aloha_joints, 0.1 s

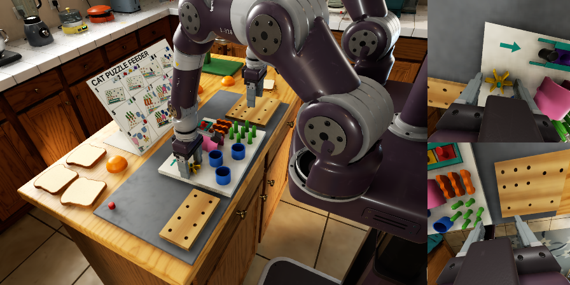R joints 11 30 20 119 0 12 -13, 368 -247 134, 0 0 -100, 4 -100 0, 67. L joints -17 45 34 81 0 19 20, 446 72 44, 1 0 -100, 5 -100 0, 70. Torso joints 920. Base. Camera 56 564 640, 41 -66 -63, -87 -48 -6
[-0.295, 0.791, 0.588, 1.417, -0.006, 0.338, 0.346, 0.74, 0.187, 0.526, 0.342, 2.069, 0.002, 0.207, -0.226, 0.71, 0.920, 0.000, 0.000, 0.000]

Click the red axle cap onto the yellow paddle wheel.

[-0.296, 0.764, 0.584, 1.433, -0.006, 0.351, 0.346, 0.74, 0.187, 0.526, 0.343, 2.070, 0.002, 0.206, -0.226, 0.71, 0.920, 0.000, 0.000, 0.000]
